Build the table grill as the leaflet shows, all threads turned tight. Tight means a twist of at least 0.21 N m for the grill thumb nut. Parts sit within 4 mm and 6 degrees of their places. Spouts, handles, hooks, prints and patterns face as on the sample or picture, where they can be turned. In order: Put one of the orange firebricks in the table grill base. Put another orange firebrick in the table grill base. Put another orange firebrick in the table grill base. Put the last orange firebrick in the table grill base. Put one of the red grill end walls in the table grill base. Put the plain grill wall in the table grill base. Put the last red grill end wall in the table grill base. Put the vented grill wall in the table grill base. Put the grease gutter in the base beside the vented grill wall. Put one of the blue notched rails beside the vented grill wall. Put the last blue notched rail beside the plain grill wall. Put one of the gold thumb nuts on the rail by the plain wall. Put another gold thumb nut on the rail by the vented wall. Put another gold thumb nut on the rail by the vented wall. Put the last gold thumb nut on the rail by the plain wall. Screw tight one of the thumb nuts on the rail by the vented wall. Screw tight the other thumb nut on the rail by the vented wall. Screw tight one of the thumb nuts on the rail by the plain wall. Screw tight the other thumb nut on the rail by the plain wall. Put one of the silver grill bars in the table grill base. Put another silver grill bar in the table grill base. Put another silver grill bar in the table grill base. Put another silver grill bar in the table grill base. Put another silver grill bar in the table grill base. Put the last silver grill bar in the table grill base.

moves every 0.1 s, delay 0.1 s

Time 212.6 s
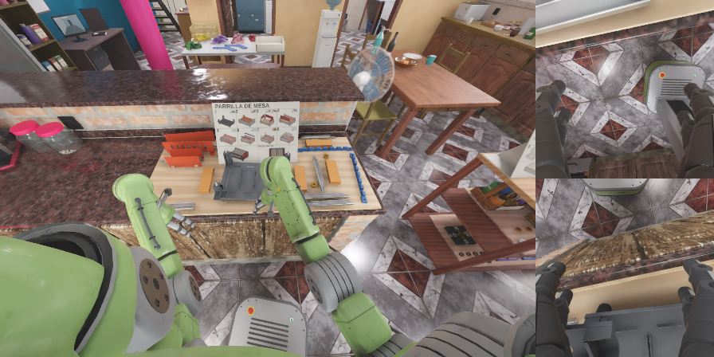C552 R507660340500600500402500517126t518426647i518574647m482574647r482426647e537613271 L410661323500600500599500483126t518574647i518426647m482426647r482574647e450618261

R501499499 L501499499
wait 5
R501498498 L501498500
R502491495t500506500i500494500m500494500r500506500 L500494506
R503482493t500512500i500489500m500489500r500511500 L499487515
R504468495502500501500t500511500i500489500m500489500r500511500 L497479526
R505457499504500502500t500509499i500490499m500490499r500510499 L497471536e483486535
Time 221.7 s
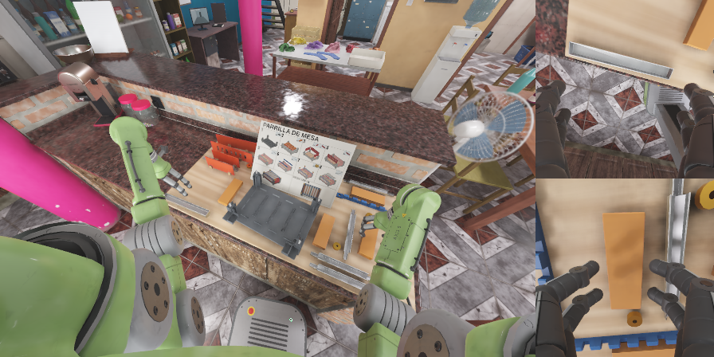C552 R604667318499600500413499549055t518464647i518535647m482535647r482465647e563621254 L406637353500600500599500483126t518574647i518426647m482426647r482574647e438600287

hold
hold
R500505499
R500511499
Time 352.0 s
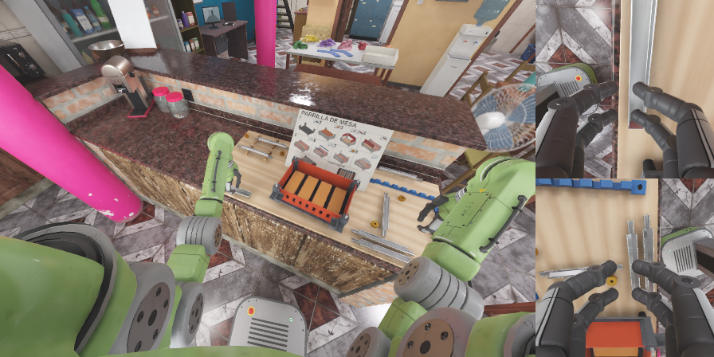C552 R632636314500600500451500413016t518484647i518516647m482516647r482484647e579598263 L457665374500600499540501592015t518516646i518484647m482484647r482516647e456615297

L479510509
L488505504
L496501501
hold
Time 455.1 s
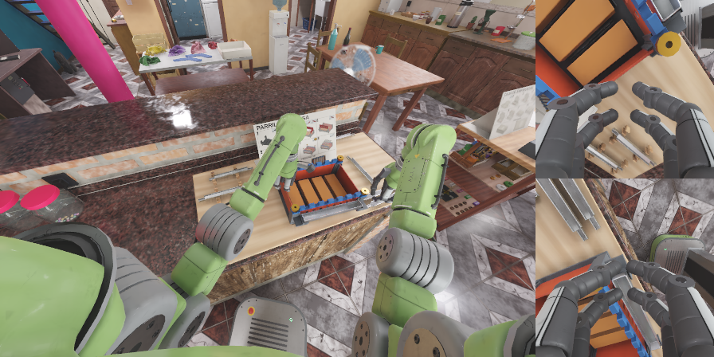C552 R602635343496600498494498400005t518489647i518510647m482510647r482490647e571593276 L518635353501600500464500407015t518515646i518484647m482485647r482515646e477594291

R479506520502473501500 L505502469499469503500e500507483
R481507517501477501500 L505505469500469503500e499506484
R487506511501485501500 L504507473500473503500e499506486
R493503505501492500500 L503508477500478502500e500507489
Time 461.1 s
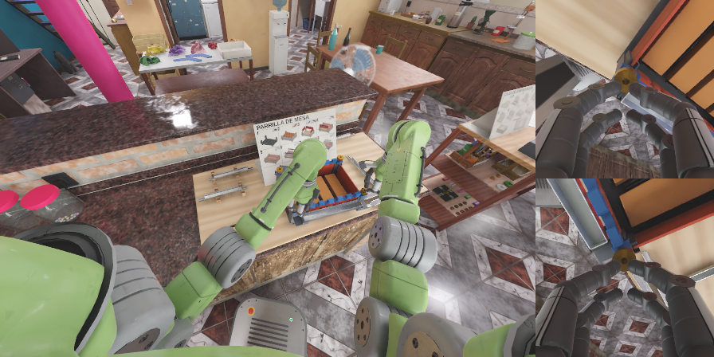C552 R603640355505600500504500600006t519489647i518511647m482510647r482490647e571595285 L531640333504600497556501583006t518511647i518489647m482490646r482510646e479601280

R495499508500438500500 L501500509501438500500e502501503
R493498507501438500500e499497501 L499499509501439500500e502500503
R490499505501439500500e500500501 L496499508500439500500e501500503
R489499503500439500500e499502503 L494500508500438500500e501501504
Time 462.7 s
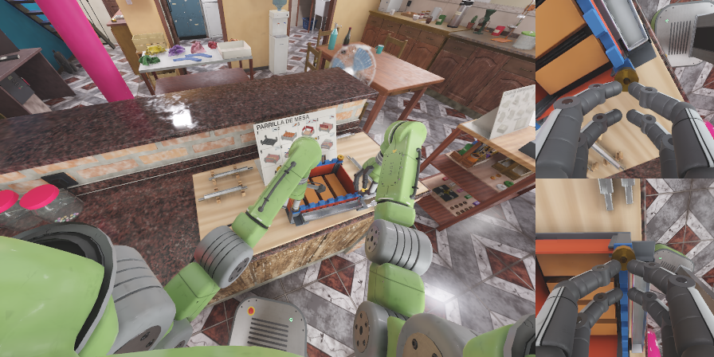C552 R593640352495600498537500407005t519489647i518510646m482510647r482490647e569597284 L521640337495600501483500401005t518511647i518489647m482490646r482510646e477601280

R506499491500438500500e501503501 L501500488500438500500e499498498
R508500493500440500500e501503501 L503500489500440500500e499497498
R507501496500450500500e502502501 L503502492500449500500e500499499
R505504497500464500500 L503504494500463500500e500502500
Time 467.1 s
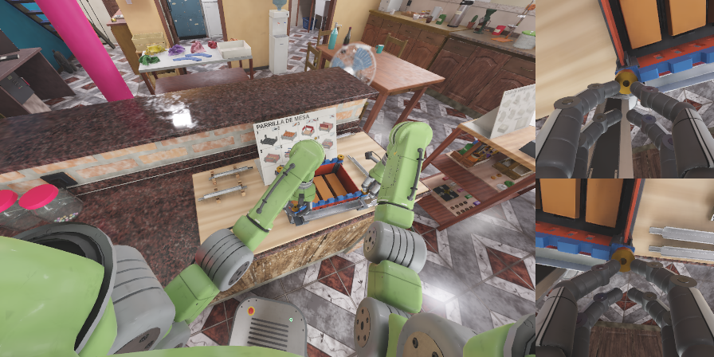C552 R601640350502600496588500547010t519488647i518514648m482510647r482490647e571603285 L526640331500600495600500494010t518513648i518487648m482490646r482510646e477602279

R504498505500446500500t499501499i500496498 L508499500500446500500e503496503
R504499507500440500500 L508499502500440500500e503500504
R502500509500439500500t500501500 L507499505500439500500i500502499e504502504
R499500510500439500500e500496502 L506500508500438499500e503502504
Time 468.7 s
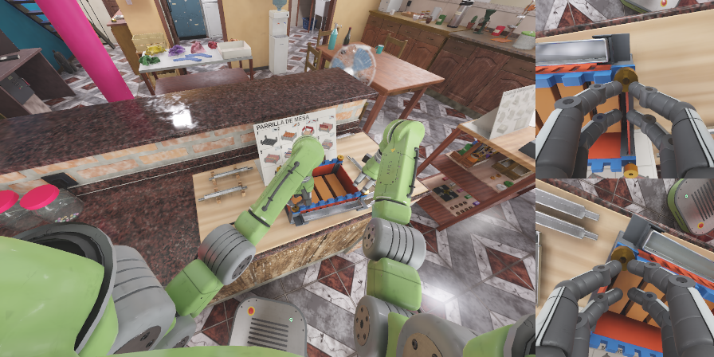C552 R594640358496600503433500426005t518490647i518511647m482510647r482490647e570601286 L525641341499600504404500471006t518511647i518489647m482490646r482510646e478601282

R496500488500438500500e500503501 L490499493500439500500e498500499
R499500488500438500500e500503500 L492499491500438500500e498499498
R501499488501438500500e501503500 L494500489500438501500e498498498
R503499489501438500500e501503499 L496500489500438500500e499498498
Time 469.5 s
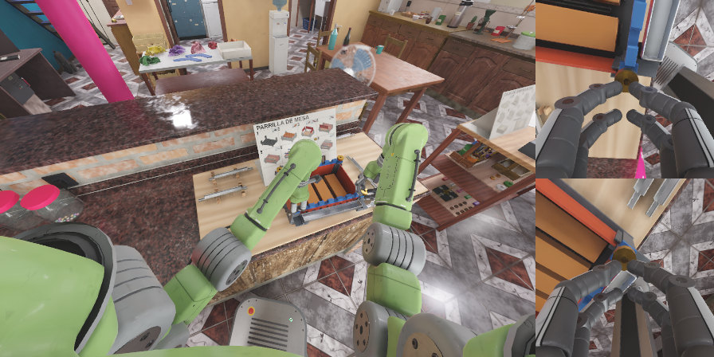C552 R596641350497600496587501450005t518490647i518511647m482510647r482490647e570602284 L522641334495600497548500412006t518511647i518489647m482490646r482510646e476600279

R505503497500464500500 L502504494500463500500e500504500
R503506498500480500500 L501506497500479500500
R500508499500495499500 L499507499500494500500
R497508499500512499500 L497508501500512500500t501499500
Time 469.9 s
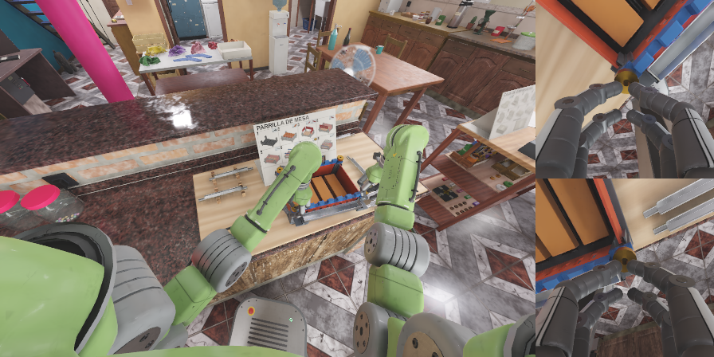C551 R598642350499600496600500493004t519490647i518510646m482510647r482490647e570600284 L523642332497600496582500442005t518511647i518490647m482490646r482510646e476601279

R494508500499527500500 L496508503499528501500
R493508502498543501500t500499500 L495507506499544501500
R492508504498555501500 L495507509499555501500
R492508506498561501500t500498501 L497507511499561502500
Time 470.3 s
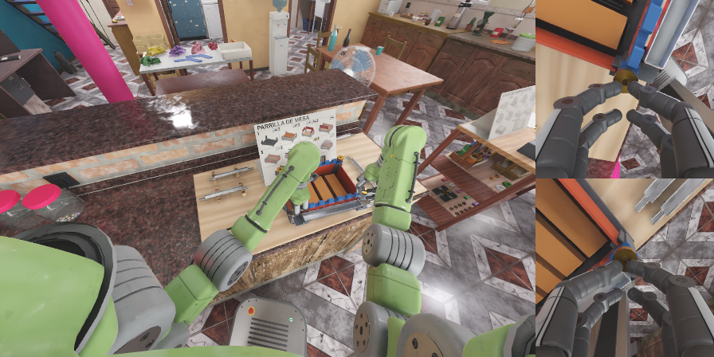C551 R596642351498600497587501451004t518490646i518510646m482510647r482490647e571603285 L522642335497600498548500412005t519510646i518489646m482490646r482510646e477603280

R492507507499563501500i500501501 L499507511500563502500e503507505
R494507508499564501500 L501507511500563502500t499501500e502503503
R496507509498564501500i500502502e500506503 L502507510500563502500e502503503
R499507510498563502500t501499501e500501503 L504507509500563502500t499501501i500499501e503504503
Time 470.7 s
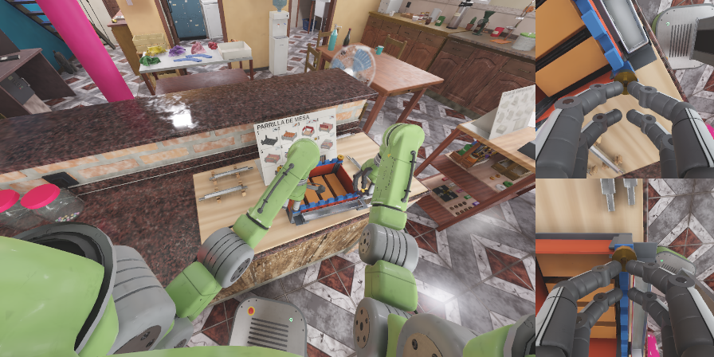C551 R593641355496600501517502401004t518489646i518509646m482510647r482490647e571606287 L522641339497600502463501407003t519510646i518490646m482490646r482510646e478604282

R501508509499563502500i500503502e501499502 L506507508500563502500e503505503
R504508508499563502500e501493501 L508507506501563502500e503505502
R506508507499564502500i500504502e502499502 L509507504501563501500i500498501e502503500
R508508506499564501500i500505502e503506502 L510507501501563501500t499502501e502503500
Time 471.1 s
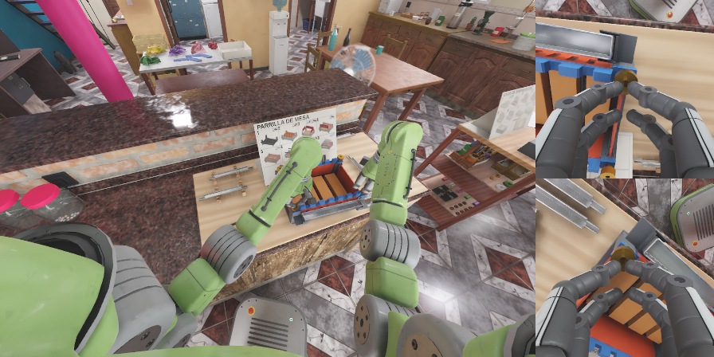C551 R594642359497600504434501425003t518489646i518508646m482510647r482490647e571605288 L526642342499600504404501471003t519510646i518490646m482490646r482510646e479605284

R508508504499564501500e501506502 L510507499501563501500e502506499
R509508501500564502500t501500501i500506502e501502500 L509507496501563501500t499502502i500498502e501506498
R510508498500564502500e501502497 L508507494501563500500e500507498
R509508496500563502500i500507502e501502498 L507507492501563500500e499507497
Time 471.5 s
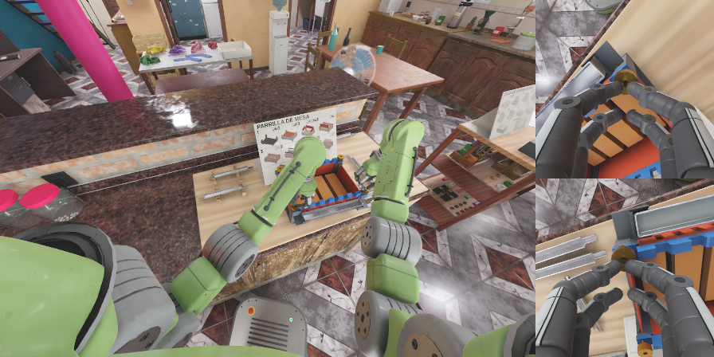C551 R599641361501600506400501504004t518489646i518509646m482510647r482490647e572603289 L530641341503600504417500556003t519509646i518490646m482490646r482510646e480604284

R507508494500563501500t500500501 L505508490500563500500t498503501e499506496
R506508492500563501500e500509499 L503508489500563499500t498503501e498505496
R504508491500563501500e500506498 L501508489500563499500i500497501e497506496
R502508490500563501500i500506503e500506495 L498508489500563499500t499503502i500496502e497505496
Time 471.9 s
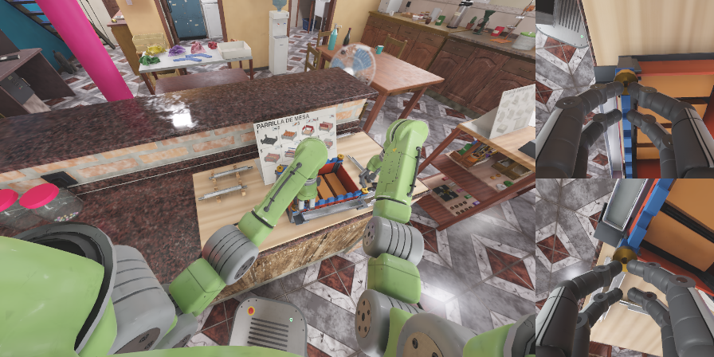C551 R603640359505600503440500580004t518490646i518510646m482510647r482490647e572603290 L531641337505600500491500600003t518510646i518491646m482490646r482510646e480603283

R500508489500564501500e499505494 L496508489499563499500e497507496
R498508489500564500500t501499501e498502493 L494508490499564500500e497506497
R496508489500563500500 L492508491499563500500e496505496
R493509490500563500500t501499501 L490508493498563500500i500495502e495503497
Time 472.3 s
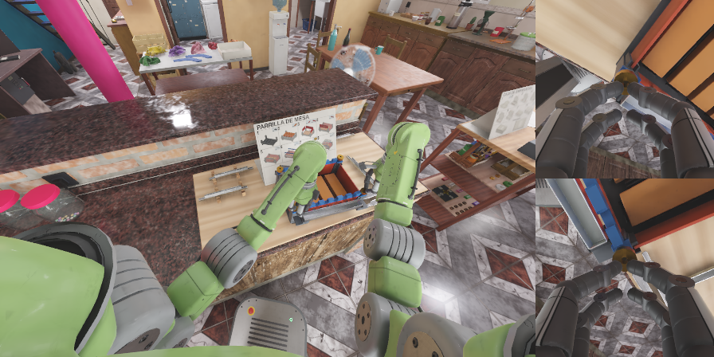C551 R604642354505600499525500597004t518490647i518510647m482510647r482490647e573604288 L530642333503600498572500569003t518510647i518491646m482490646r482510646e479605282

R492509491499562500500i500506502 L489508495498561500500e496504498
R492508494499552500500t501498501 L490508497498552500500t500503501e497504499
R493508496499538499500 L493508499498539501500t500503501e498502499
R495508498499521499500 L495508499498522501500i500494502
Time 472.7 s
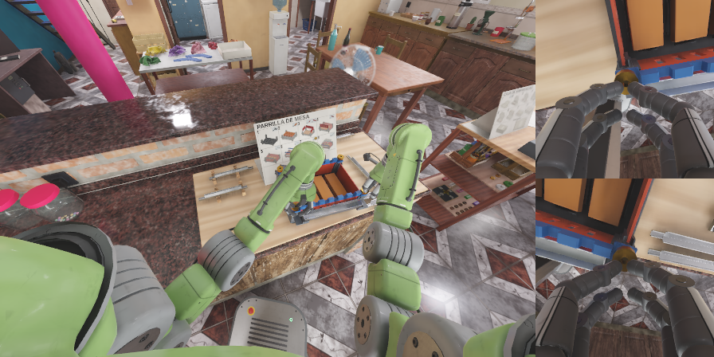C551 R601641351502600497586500552004t518490647i518510647m482510647r482490647e572605287 L526641332501600497600499499004t518510647i518491646m482490646r482510646e478605281

R497508500499509500500t501498501
hold
hold
R499502500 L499502499
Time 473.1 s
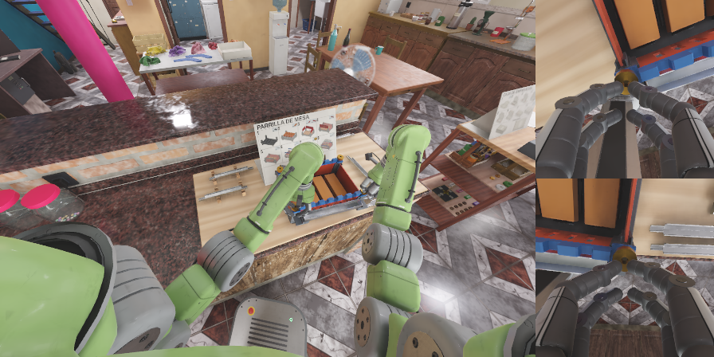C551 R601642351502600497591500541004t518490647i518510646m482510647r482490647e572606286 L526642332500600497599499486004t519510646i518491646m482490646r482510646e478605281

R499497500498499499500t501497501 L499497499498499501500i500493502
R501496502499489499500 L501496499498488500500t499503501
R502497502500475500500t500499500 L504497498499474500500t499500500i500497501
R504498502500458500500t499501500i500501501 L506498498500458500500t500498499i500503499
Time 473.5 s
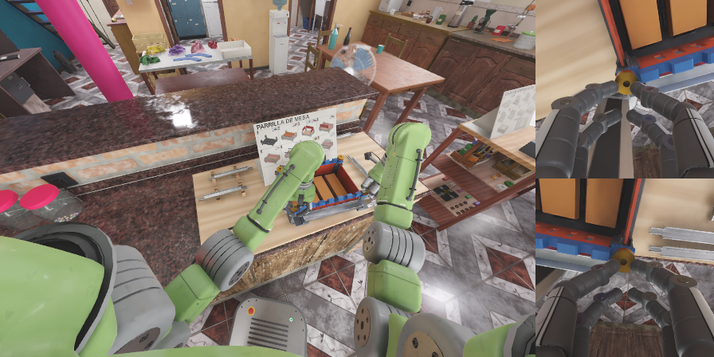C552 R601641350502600496586500551011t519487647i518515648m482510647r482490647e571603285 L526641331500600495600500498012t518513648i518485648m482490646r482510646e477603279

R504498504500446500500t499502499i500497499 L508499500500446500500i500505498e503496502
R503498508500440500500i500495498 L508500503500440500500e504500504
R501499510500438500500e501495503 L508500506500438500500e504502504
R499500510501438500500e500500503 L506500508500438500500i500501500e503501504
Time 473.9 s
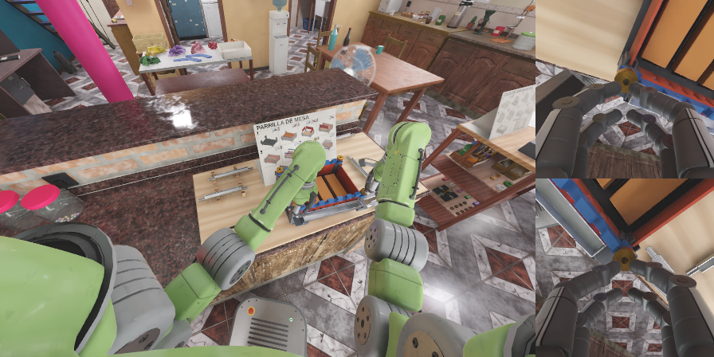C551 R603641354504600498525501597007t518489647i518512647m482510647r482490647e572602286 L530642332503600496573500569006t518511647i518489646m482490646r482510646e478602280

R497500510501439500500 L504500509500438500500e503501504
R495499509500439499500e500497501 L501499509500439500500e502501504
R493499507500439499500e499500502 L499499509501439500500e501500503
R491499505500438500500e500503502 L496500508501438500500e501501503
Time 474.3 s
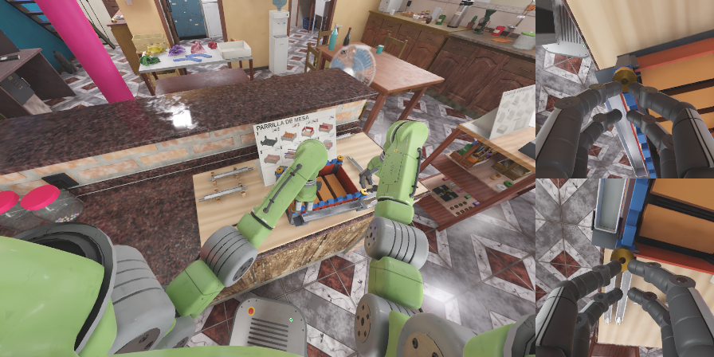C552 R602641358504600503441500581005t518490646i518511647m482510647r482490647e571600286 L531642336505600500492501600006t518511647i518489647m482490646r482510646e479602281

R489499503500439500500e500502503 L494499508500438499500e500500503
R488500502500439500500e499503502 L492500507500439499500e500499503
R488500500500438500500e499503502 L491499506500439500500e500499502
R489499497500438500500e499502501 L489500504500438500500e500501502
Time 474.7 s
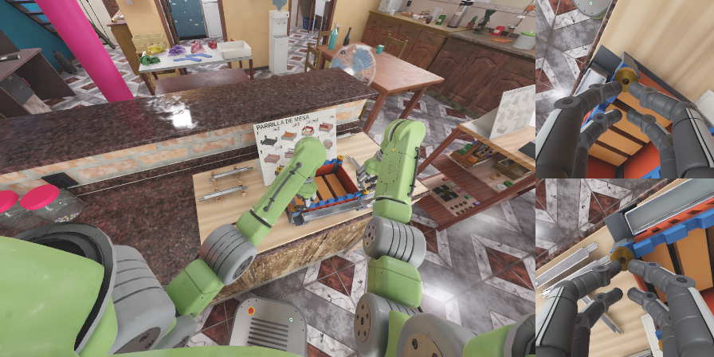C552 R598641360500600505400500505005t518490646i518511647m482510647r482490647e571601287 L529641340503600504418500557006t518511647i518489647m482490646r482510646e479601282

R489499495500439500500e500501501 L489499502500438500500e499501501
R490499492500439500500e499502501 L489500499500439500500e499500500
R491499490500438500500e499502501 L488500497500439500500e498500500
R494499489500438500500e500502500 L489499495500438500500e498500499
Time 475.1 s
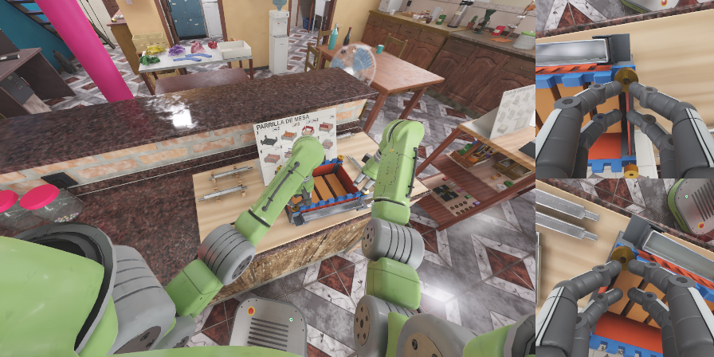C552 R594640357496600503433500426005t518490646i518511647m482510647r482490647e570601287 L525641341499600505404500472006t518511647i518489647m482490646r482510646e478601281

R496500489500438500500e500502500 L490499493500438500500e498499499
R498500489500438500500e500502500 L492500491500438500500e498499498
R500499489500438500500e500502500 L494500490500438500500e498498498
R503499489500438500500e500502500 L497499489500438500500e499498498
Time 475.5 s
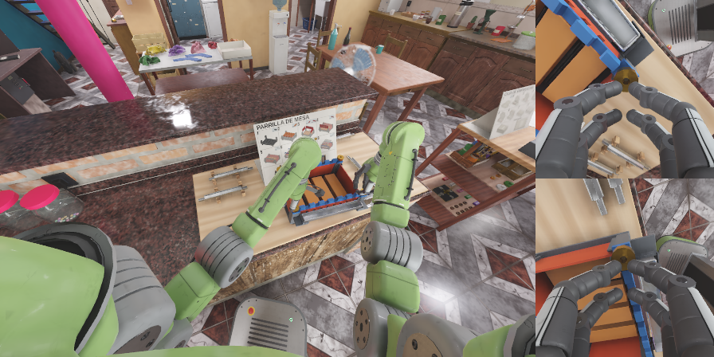C552 R593641353495600499516500401005t518490646i518511647m482510647r482490647e570603285 L522641338495600502462500408006t518511647i518489647m482490646r482510646e477601280

R505499490500438500500e501502500 L498500488500438500500e499499498
R507499491500438500500 L500500488500439500500
R508499493500440500500e500494498 L502499490500440500500e500496499
R507501495500450500500 L503502491500449500500e501501500
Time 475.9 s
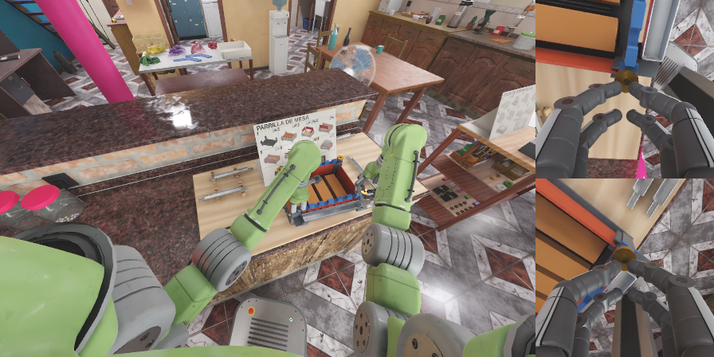C552 R596641350498600496587500450005t518490646i518511647m482510647r482490647e570603284 L522642334495600498547500412006t518511647i518489647m482490646r482510646e476600279

R505504498500463500500 L503504494500463500500e501504501
R502506499500480500500 L502506497500479500500
R500508499500495500500 L500508499500494500500
R497508499499512500500 L497508501499512500500t501500500
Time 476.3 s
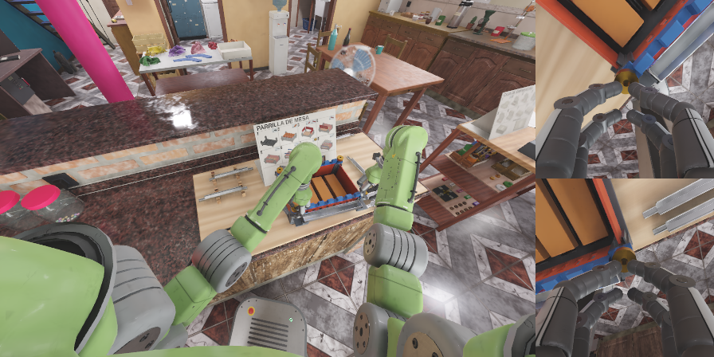C552 R598642350500600496600500492005t518490646i518511646m482510647r482490647e570601283 L523643332497600496581500441005t518511646i518489646m482490646r482510646e476601279

R494508500499527501500 L495508503499528500500
R492508502499543501500 L495508506499544501500
R490507503498555501500t500499501 L495508509499556502500m500501500r500499500
R491507506498562501500i500500501 L497508510499562502500t500497499i500506498m500506498r500494498
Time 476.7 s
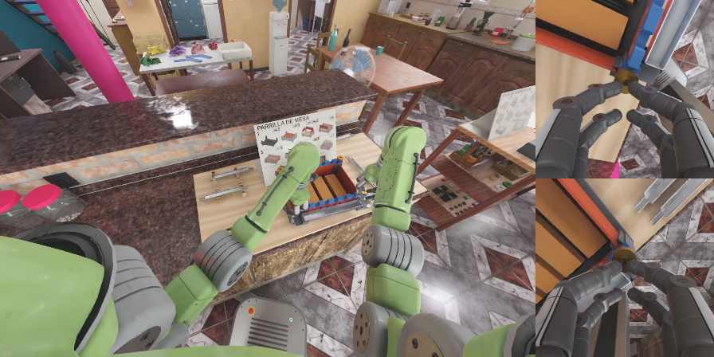C551 R596643351498600498587501451005t518490646i518511646m482510647r482490647e571604285 L522643335497600498548500412005t519510646i518489646m482490646r482510646e477604280

R492507508498564501500 L499508511499563502500t500494498i500509497m500510496r500490496
R495507509499563501500 L501508511500563502500i500509497
R497508509499563501500t501499502 L502507511500563502500t499496499
R499508509499564502500i500501502 L503506510500563502500t499503503i500495503m500496502r500505502
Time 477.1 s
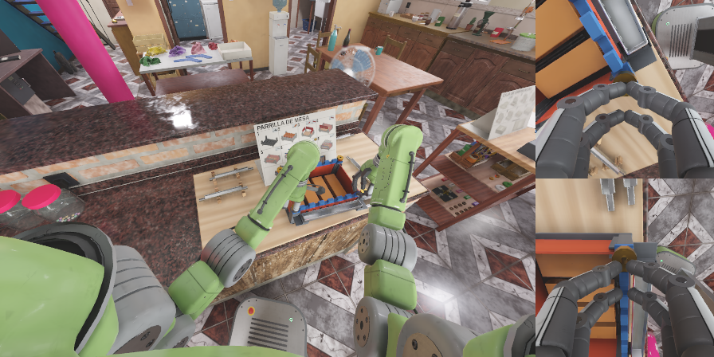C551 R593643355496600501517502401003t518490646i518509646m482510647r482490647e571607287 L523643339497600502462501408000t519507644i518495644m482494645r482506645e478608283

R501508510499563502500i500502502 L505506509500562502500t499504503i500495502
R504508509498563502500t501499501 L507506507501562501500t498505503i500495502
R506509507498563502500i500503501 L509507505501562501500t498506503i500495502m500498500
R508509505499564502500 L510507502501563501500i500495502
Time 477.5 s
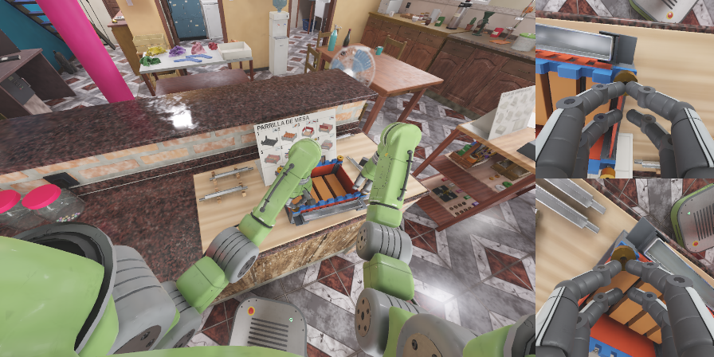C551 R594642359497600504434502425003t518489647i518509647m482510647r482490647e571610290 L526643342500600504404501471000t519508645i518493645m482490647r482510647e480611285

R509509503500564502500i500504501 L510507499501563501500t498507504i500495503
R509509501500564502500t501500500 L509507496501563501500i500494503
R509509498499564502500i500504501 L509507494501563500500t498508504
R509509496499563502500i500505501 L507508492501563499500i500493503
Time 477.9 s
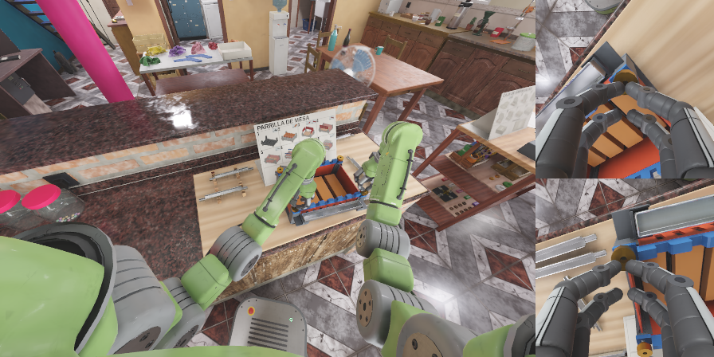C551 R599642361502600506400501504004t518489647i518509646m482510647r482490647e573613292 L530643341502600503417500556000t518508646i518492646m482489646r482511647e482612286

R508508494500563502500 L505508491501563499500t498509504
R506508491501564501500i500505502 L503508489501564500500t499509504i500492503
R504508490500564501500t501499501 L501508488500563500500t499510504
R502508489500564501500 L498508488499563499500i500492503
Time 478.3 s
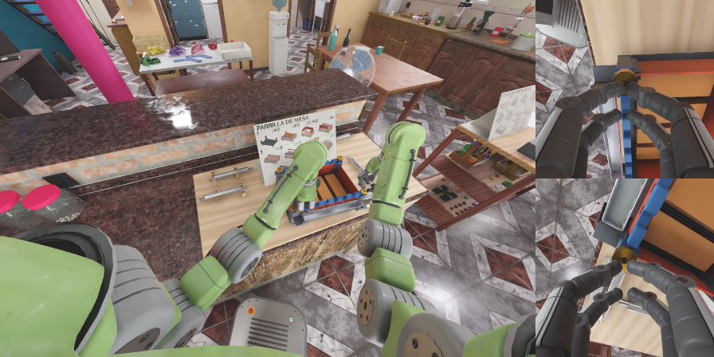C551 R603643359505600503440500580004t518490646i518510646m482510647r482490647e573612292 L532643337504600501492499600001t518509646i518491646m482489646r482511647e482612285

R500508489500563501500 L495508489499563499500t499510504
R497508488500563500500 L493509490499563499500i500492503
R495508489500564500500 L491509492499563500500t500509503
R493508490500564500500 L489509494498563500500t500509503
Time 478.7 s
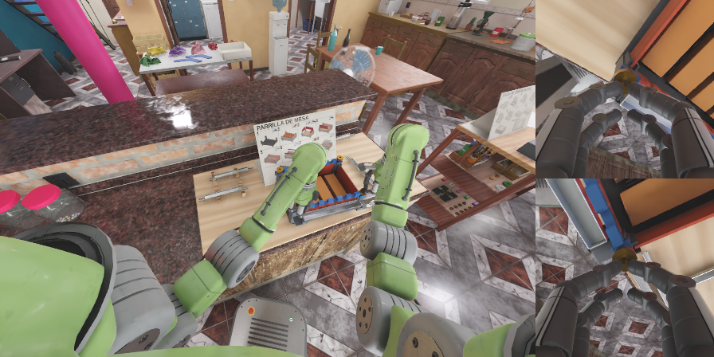C551 R604643354505600499524500597004t519490646i518511646m482510647r482490647e573610290 L530643333504600498572499570005t518510647i518490647m482489646r482511647e480610283

R491508492499562500500t501498502 L488509496498562501500
R491508494499551500500i500504503 L490509498498552501500
R493508497499538499500 L492509500498538501500i500493502
R495508499499522499500t500497501 L495509500497522501500t499506503
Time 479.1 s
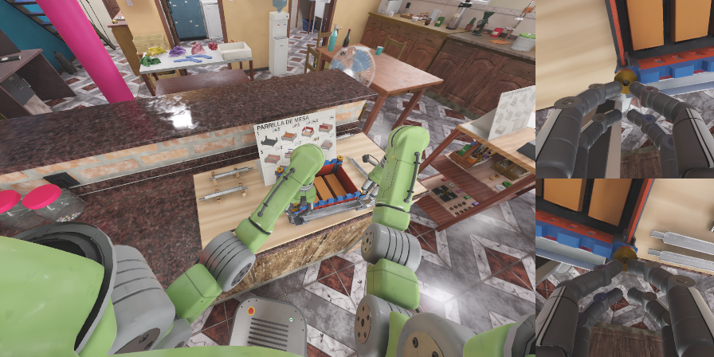C551 R602643351502600497582500557004t519491647i518511646m482510647r482490647e572607287 L527643332501600497600500505007t518512647i518489647m482489646r482511647e478607281

Rt500497501
Ri500505502 Lt500506502
L498509500498501501500t500506502i500495502
Rt500497501 Lt500506502i500496502
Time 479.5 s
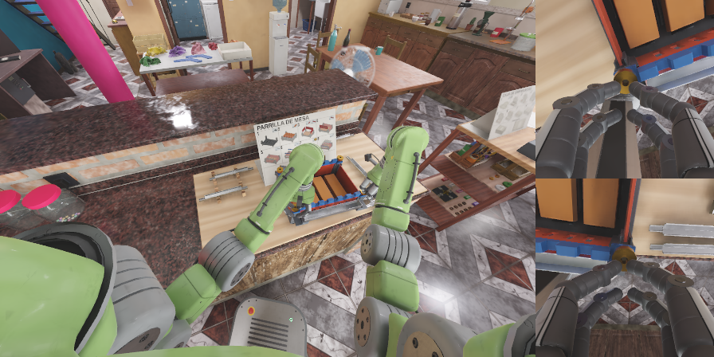C551 R601643351502600497591499541004t518490647i518510647m482510647r482490647e572607287 L526643332500600496599499486008t518512647i518488647m482489646r482511647e478607281

Lt500505502
R498507501 L499508500i500496502
R498502500 L499503500
R499497501498499500500i500506502 L499498499498498501500t500504502
R500496502499488500500 L501497499498487501500i500497501
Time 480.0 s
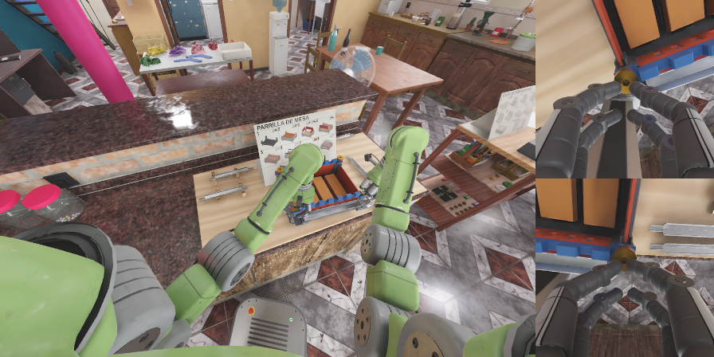C551 R601643351502600497591499541005t518489647i518510647m482510647r482490647e572607286 L526643332500600496599500486008t518512647i518488647m482489646r482511647e478606281

R502497502499475500500t500499500 L504498499499474500500t500499500
R504498502500458500500t500502499i500498499 L506498499500458500500t500496498i500502499
R505498504500446500500i500496498 L507499499500446500500t500495498i500504499
R503499507500440500500 L508499502500440500500e503499503
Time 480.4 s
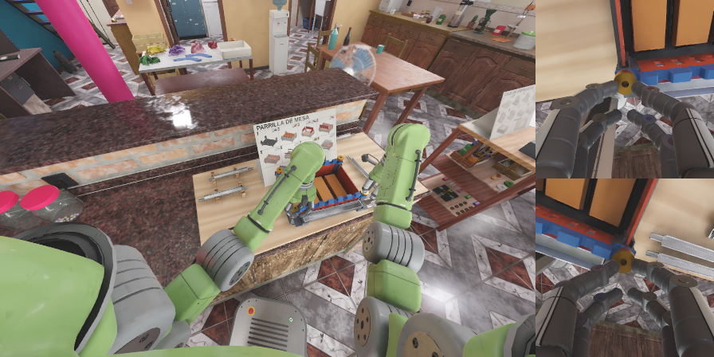C552 R602642351503600496572500570011t518488647i518515648m482510647r482490647e571604285 L527642331501600494598500522012t518514648i518486648m482489646r482511647e477603279

R501499509500439500500i500497499e500497503 L508500505501438500500e504503504
R499500511501438500500 L506500508500438500500i500501499e504503504
R497500510501438500500i500499500e500499501 L504500510500439500500e503501504
R495499509500439500500e500501501 L501500510500439500500e502500504
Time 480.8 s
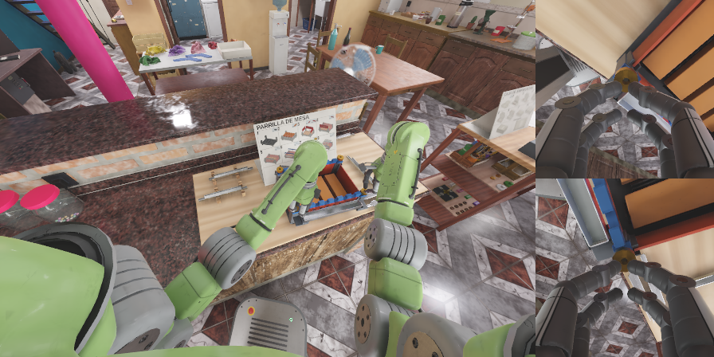C552 R603641355505600500492500600006t518489647i518511647m482510647r482490647e572601287 L531641333504600497545500589005t518511647i518489647m482489646r482511647e479602280

R493499507500439500500 L499500509501439500500e501501503
R491498505500439500500e500496502 L496499508501438500500e501501503
R489499503500439500500e499500501 L494499508500438499500e500500503
R488501501500438500500e499503502 L492500507500438499500e500500503
